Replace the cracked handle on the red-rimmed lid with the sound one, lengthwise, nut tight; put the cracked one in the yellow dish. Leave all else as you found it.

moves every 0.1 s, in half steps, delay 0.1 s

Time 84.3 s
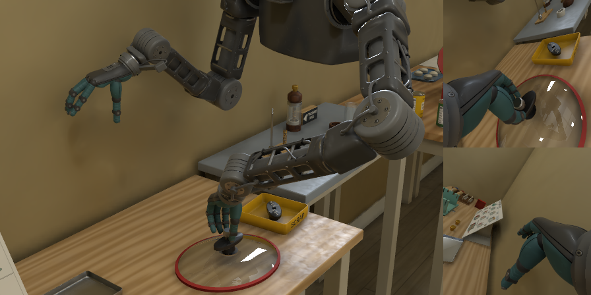C522 R423621607471594482420466451096t515488623i521606624m504606625r487607622e499631694 L505686579501600500544500410033t515477624i521429625m504430625r487429622e576595512

L501500503499422502500
L501500503499420502500
L500500504499418502500
L500500504499410502500
L498500503499402502500
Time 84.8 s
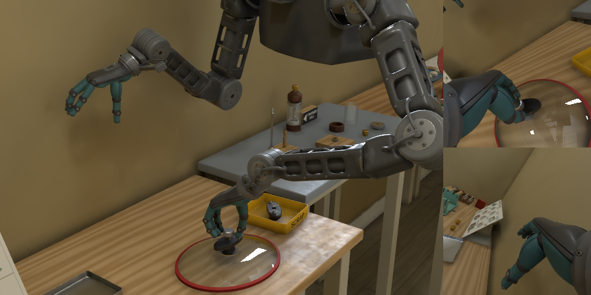C522 R424621607471594483420466451096t515488623i521606624m504606625r487607622e499631694 L505686579501600501593499463033t515477624i521429625m504430625r487429622e598606523

L497500501499394502500
L497498501497388501500
L497498501498386499500
L497498501498386499500
L497500501498386499500e464540656
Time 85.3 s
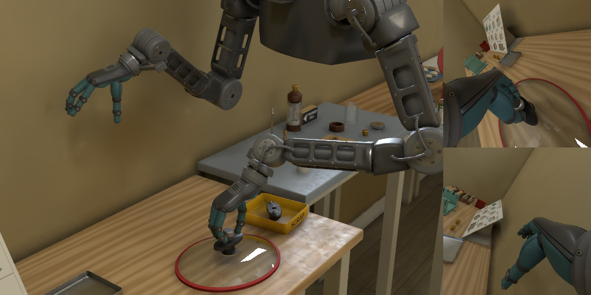C522 R424621607471594483420466451096t515488623i521606624m504606625r487607622e499631694 L505686579500600501588499548033t515477624i521429625m504430625r487429622e611624558

L498500503498384499500e434532602
L496496502498386499500e412528561
L496494500497386501500e408520571
L496496502498386499500e409510590
L499498506501388498500e405504562
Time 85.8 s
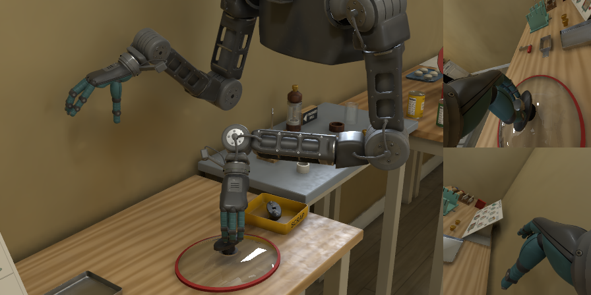C522 R424621607471594483420466451096t515488623i521606624m504606625r487607622e499631694 L505687578499600500493500600033t515477624i521429625m504430625r487429622e596632585

L496496502501404498500e415502521
L496494500499424497500
L498496503499454497500e461494537
hold
L500500500500498500500
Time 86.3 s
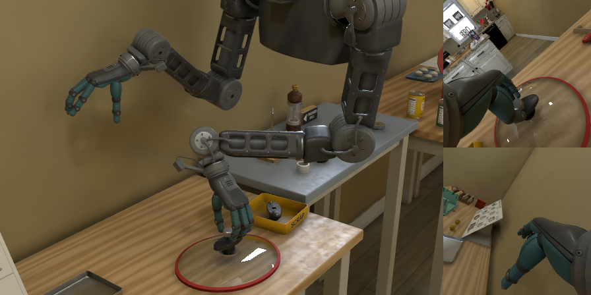C522 R423621607471594483420466451096t515488623i521606624m504606625r487607622e499631694 L505686579500600500432500574033t515477624i521429625m504430625r487429622e578631596

L499498497
Lt500495500i500504500m500504500r500506500
hold
Lt500495500i500505500m500505500r500506500
Lt500495500i500505500m500505500r500506500
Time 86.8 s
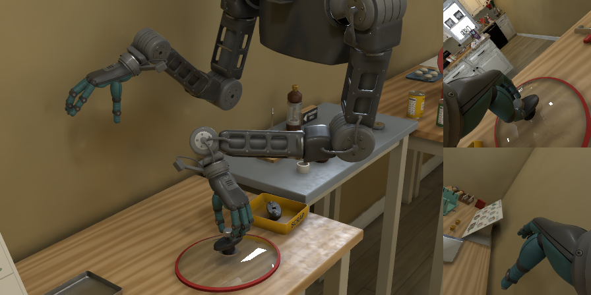C522 R424621607471594483420466451096t515488623i521606624m504606625r487607622e499631694 L505686579500600500433500574026t515473624i521433625m504433625r487434622e578631597

Lt500495500i500505500m500505500r500506500
Lt500501500i500502500m500505500r500506500
Lt500496499m500501500r501503500
Lt501488497i500506498m500502499
Lt502483495i500508497m500502498
Lm500503498
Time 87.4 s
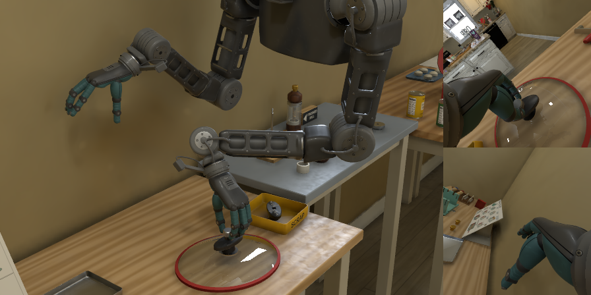C522 R424621607471594483420466451096t515488623i521606624m504606625r487607622e499631694 L505686579500600500433500574021t515472625i521436625m504437626r488441622e578631597

L500500500500502500500i500509498m500505499r500501500
L500500500500514500500m500505499e509504473
L500500500500534500500t502485496
L501500498500564500500i499511497m501505498
L503500499500590500500t501484495m501505498
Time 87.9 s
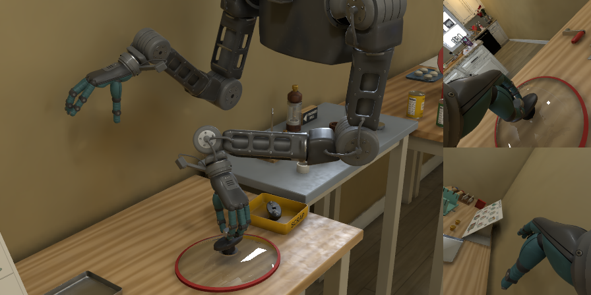C522 R423621607471594483420466451096t515488623i521606624m504606625r487607622e499631694 L505686579500600500446500584018t516470624i521436626m503437625r488442622e580632593

L503500499500604500500t500484495
L500500500500608500500t500481494i499511496m501505498
L501500498500608500500t500480494i499512496e563480384
L503500499500608500500m500506498
L501500498500610500500
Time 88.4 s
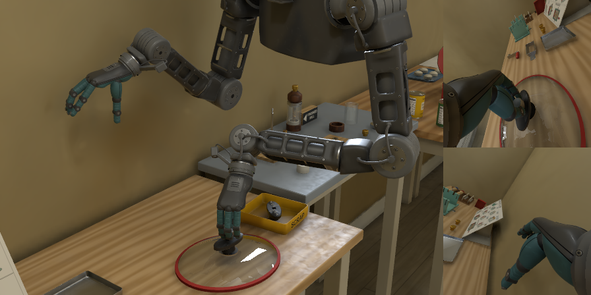C522 R424621607471594483420466451096t515488623i521606624m504606625r487607622e499631694 L505686579501600500537500593018t517469624i521436625m504438625r488442622e597631569

L501500498502610501500e532444370
L501500498502608501500t499481493
L501500498502608501500
L501500498502608501500e481426384
L501500498502608501500
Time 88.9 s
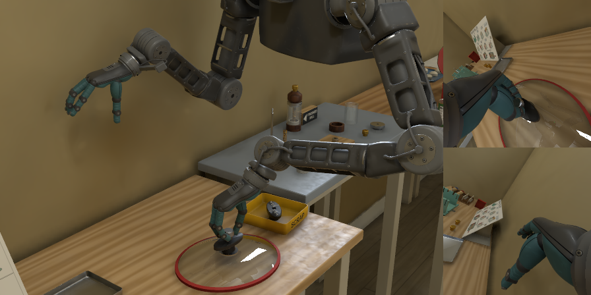C522 R424621607471594483420466451096t515488623i521606624m504606625r487607622e499631694 L505686579500600499598500520017t516468624i521435626m503437626r488442622e603617538

L499500497500600500500t499482494i499513496m501507497
L498500499501590498500
L498500499503582499500
L498500499503576499500
L498500499500572500500
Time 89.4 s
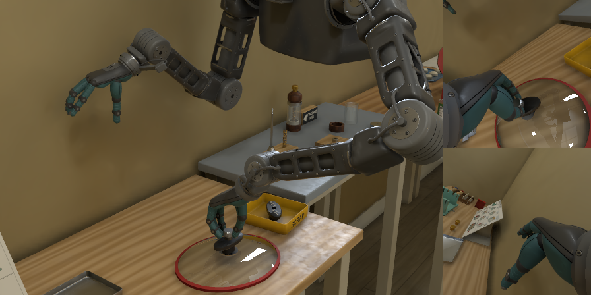C522 R423621607470594483420466451096t515488623i521606624m504606625r487607622e499631694 L505686579500600500580500440018t516469624i521436625m503437625r488442622e590599516

L498500499500570500500
L498500496500568500500
L497500498498568499500t499482494i500513496
L498500499498570499500
L498500499501584498500
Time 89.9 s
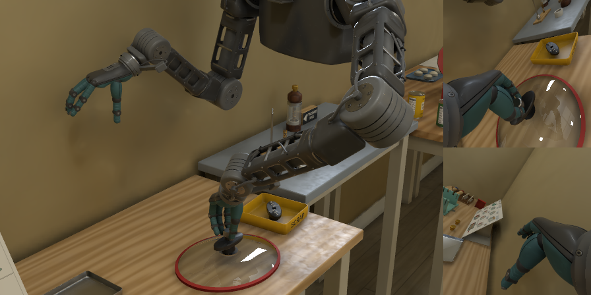C522 R424621607471594483420466451096t515488623i521606624m504606625r487607622e499631694 L505686579500600499530499405017t516469624i521435626m503437625r488442622e569588509

L498500499501600498500
L497500501500608500500e412508533
L497500501498610499500
L497500501498610499500
L498500503498610499500e412498552
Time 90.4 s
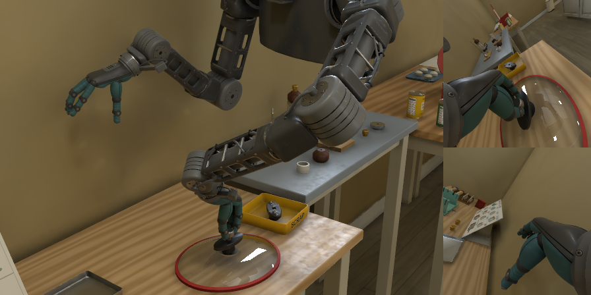C522 R423621607471594483420466451096t515488623i521606624m504606625r487607622e499631693 L505686578500600500443500418017t515469624i521436626m503437625r488442622e550589516

L499500502498610499500
L499500502498608499500
L501500503498608499500e431486552
L501500503500608500500
L501500503500608500500e465500539
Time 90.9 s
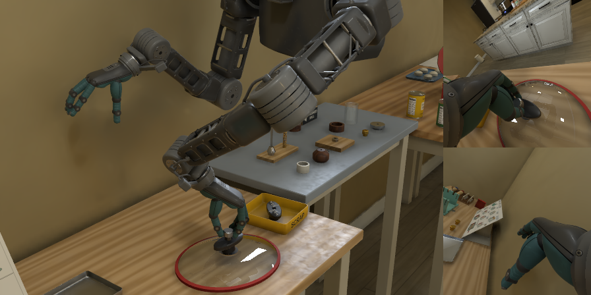C522 R423621607471594483420466451096t515488623i521606624m504606625r487607622e499631694 L504686579500600500400500502018t515469624i521436625m503437625r488442622e530588529

L502500501500608500500e480508530
L502500501497608501500
L502500501499606502500
L502500501500592500500e480484514
L502500501500572500500e470468519
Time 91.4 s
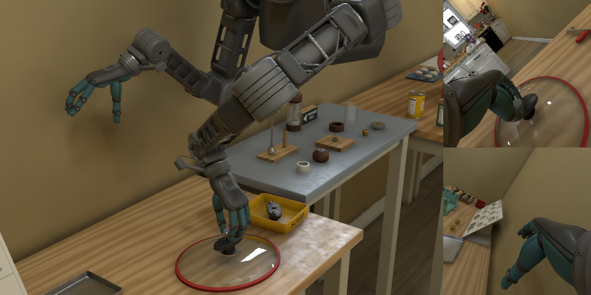C522 R423621607471594483420466451096t515488623i521606624m504606625r487607622e499631694 L504686579500600500438500579018t514470624i521437625m504438625r488442622e522585537

L503500499500540500500e470464519
L503500499500514500500
L503500499
hold
Lt500486496i499509498m501505498
L501500498500494500500t500495499i500503499m500502499
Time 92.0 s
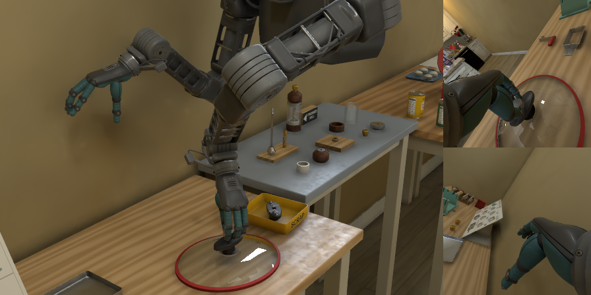C522 R423621607471594483420466451096t515488623i521606624m504606625r487607622e499631694 L504686579500600500469500595018t515470624i521437625m504438625r488442622e517580540

L501500498500488500500t500501500i500499500m500499500r500499500e512514491
L500500500500470500500t500503500i500497500m500497500r500496500e524530484
L500500500500450500500t500504500i500495500m500495500r500494500
L500500500500422500500t500506500i500493500m500492500r500489500
L498500499502398501500i500496500m500495500r500490500
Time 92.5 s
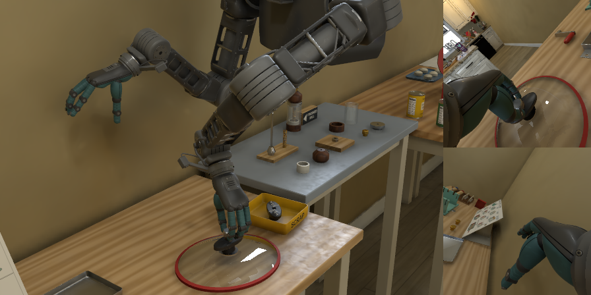C522 R424621607471594483420466451096t515488623i521606624m504606625r487607622e499631694 L505686579500600500444500583026t514474625i522433626m504434625r488438622e521585538

L501500498502388501500t501502500
L501500498500388500500
L502500501500388500500e549520464
L500500500500386500500
L501500498502386501500
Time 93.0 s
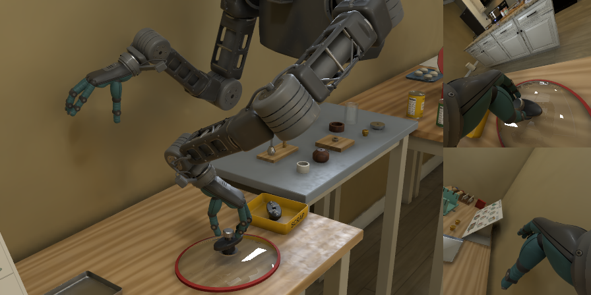C522 R423621607471594483420466451096t515488623i521606624m504606625r487607622e499631693 L505686579500600499400500496033t515477625i522430626m504430625r488429622e532592530

L500500500502388501500e576508452
L502500501502388501500
L499500502502388501500
L503502499502388501500e594500456
L502500501502388501500
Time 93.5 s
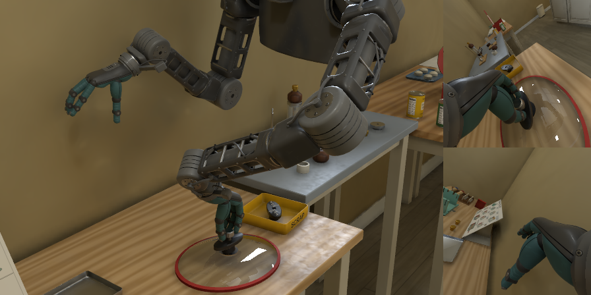C522 R424621607471594482420466451096t515488623i521606624m504606625r487607622e499631694 L505686579500600499453500412033t515477625i522430626m504430625r488429622e552595519

L502498501502390501500
L502500504502396501500
L502500504501406503500e579502489
L500498504501416503500e586522508
L501498505501422503500e595542529
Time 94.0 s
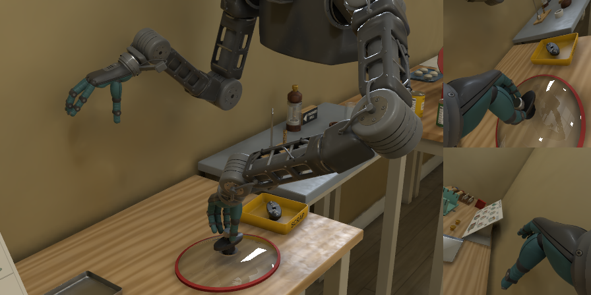C522 R423621607471594483420466451096t515488623i521606624m504606625r487607622e499631694 L505686579501600500543499410033t515477625i522430626m504430625r488429622e575594512

L501500505500422500500
L501500503500422500500
L499498502499420502500
L500500504499412502500
L498500503499402502500
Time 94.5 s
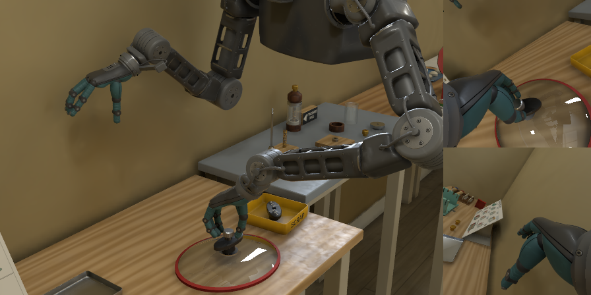C522 R423621607471594482420466451096t515488623i521606624m504606625r487607622e499631694 L505686579501600500592499461033t515477625i522430626m504430625r488429622e596605522

L496500502499394502500
L497498501499388502500
L499500502500386500500
L500500500498384499500
L497500501498384499500e472546658
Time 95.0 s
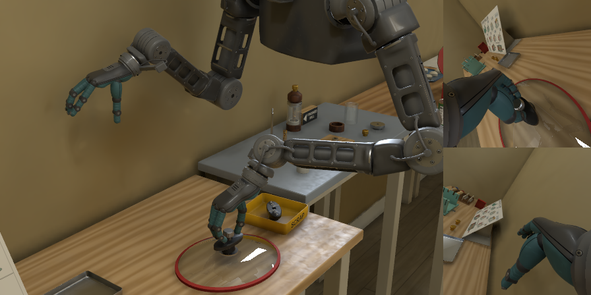C522 R424621607471594483420466451096t515488623i521606624m504606625r487607622e499631694 L505687579500600501584499554033t515477625i522430626m504430625r488429622e610623555

L498498503498386499500e443536622
L496498502498386499500e422528591
L497496501498386499500
L495496504500386500500e408510591
L498500508501388498500e403506549
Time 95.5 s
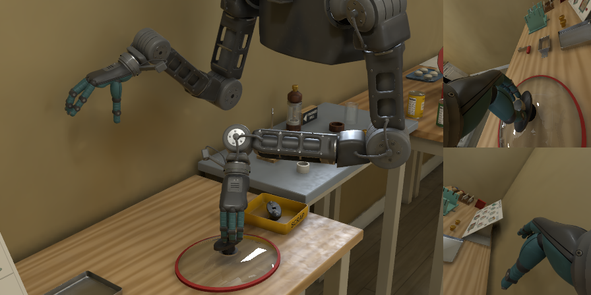C522 R423621607471594483420466451096t515488623i521606624m504606625r487607622e499631694 L505687578499600500496500600033t515477625i522430626m504430625r488429622e597631586

L496498502501402498500e409506508
L496494500501420498500
L498496503501452498500e459494536
L499498506500480500500
hold
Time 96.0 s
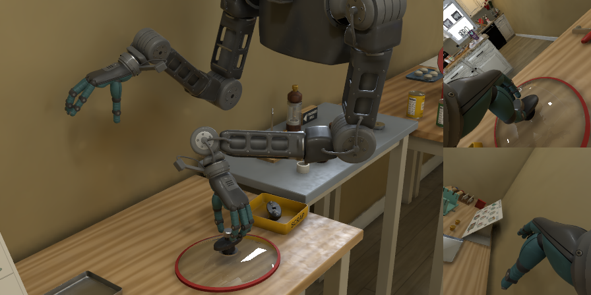C522 R423621607470594483420466451096t515488623i521606624m504606625r487607622e499631694 L505686579500600500433500574033t515477625i522430626m504430625r488429622e578632596

hold
hold
hold
Lt500493500i499506500m500505500r500506500
hold
Li500506500m500505500r500506500
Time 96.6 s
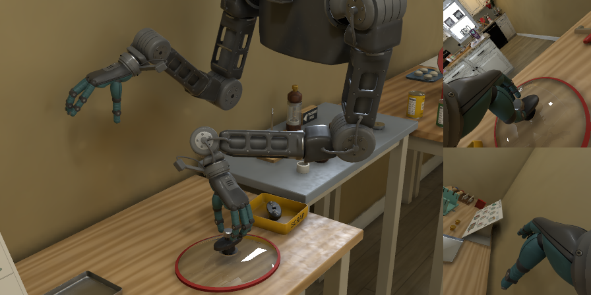C522 R424621607471594483420466451096t515488623i521606624m504606625r487607622e499631694 L505686579499600500433500574031t515476625i521431626m504430625r488430622e578631597

Li500506500m500505500r500506500
Lt500500499i500502500m500505500r500506500
Lm500505500r500506500
Lt500497499i500504499m500501500r500505499
Lt501489498i500508498m500501499
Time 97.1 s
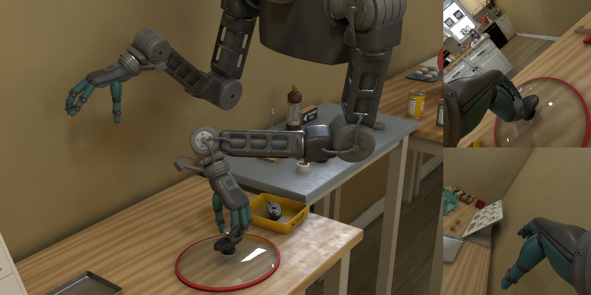C522 R424621607471594483420466451096t515488623i521606624m504606625r487607622e499631694 L505686579499600500433500574021t515473624i521436626m504438626r488440622e578631597

Lt501483496i500511497m501503498
hold
L500500500501506498500m500504498
L500500500501522498500i499511497m500505498e511506469
L500500500500546500500t501485495
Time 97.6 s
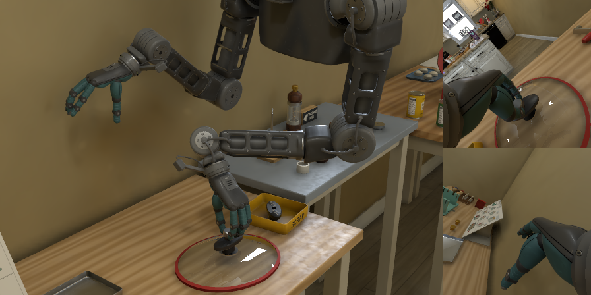C522 R424621607471594483420466451096t515488623i521606624m504606625r487607622e499631694 L505686579500600500434500575018t515470624i522437626m504438625r488443621e578631597

L498500499500576500500i499512496
L499500502498598499500t501483495
L499500502500606500500i499512496
L499500502500606500500t501482495
L500500500500608500500m501505498e559476383
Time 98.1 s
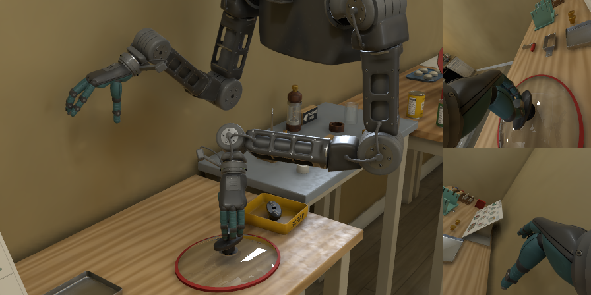C522 R424621607471594483420466451096t515488623i521606624m504606625r487607622e499631694 L505686579501600500507500600018t515470624i522438626m504438625r488443621e591632579

L499500502500608500500t502481494i499513496m501506498
L500500500500606500500t502480494
L499500502502606501500e524444375
L499500502502608501500
L499500502502608501500
